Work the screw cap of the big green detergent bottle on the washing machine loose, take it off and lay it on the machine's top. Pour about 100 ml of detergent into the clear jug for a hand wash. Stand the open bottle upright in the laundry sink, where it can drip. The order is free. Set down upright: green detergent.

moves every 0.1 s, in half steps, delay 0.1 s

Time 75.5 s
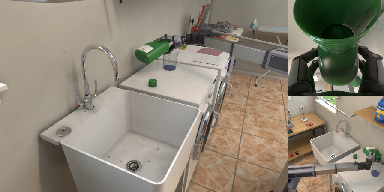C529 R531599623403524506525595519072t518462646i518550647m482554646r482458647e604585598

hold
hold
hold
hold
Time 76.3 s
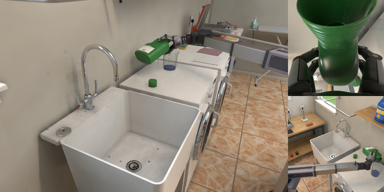C529 R531599623403524506525595519072t518462646i518550646m482554646r482458647e604585598

hold
hold
hold
hold
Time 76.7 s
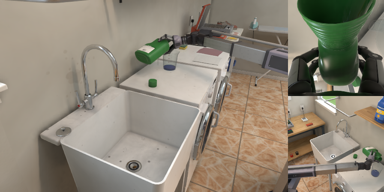C529 R531599623403524506525595519072t518462646i518550646m482554646r482458647e604585598

hold
hold
hold
hold
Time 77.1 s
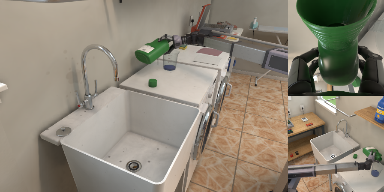C529 R531599623403524506525595519072t518462646i518550646m482554646r482458647e605585598

hold
hold
hold
hold
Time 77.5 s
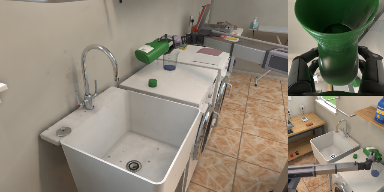C529 R531599623403524506525595519072t518462646i518550647m482554646r482458647e605585598

hold
hold
hold
hold
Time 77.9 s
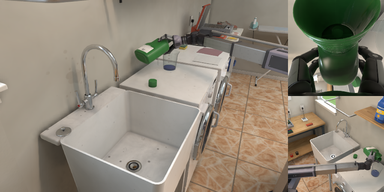C529 R531600623403524506525595519072t518462646i518550647m482554646r482458647e605585598

hold
hold
hold
hold
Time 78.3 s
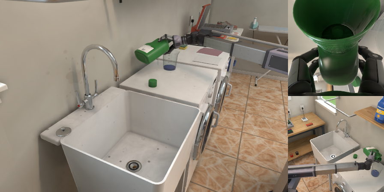C529 R531599623403524506525595519072t518462646i518550647m482554646r482458647e604585598

hold
hold
hold
hold
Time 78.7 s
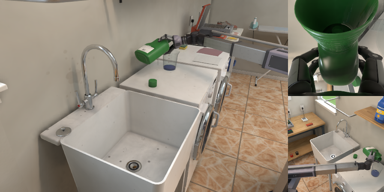C529 R531599623403524506525595519072t518462646i518550646m482554646r482458647e604585598

hold
hold
hold
hold
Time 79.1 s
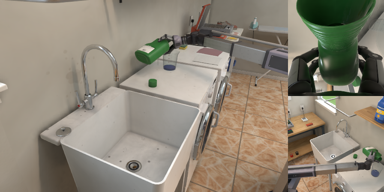C529 R531599623403524506525595519072t518462646i518550646m482554646r482458647e604585598

hold
hold
hold
hold
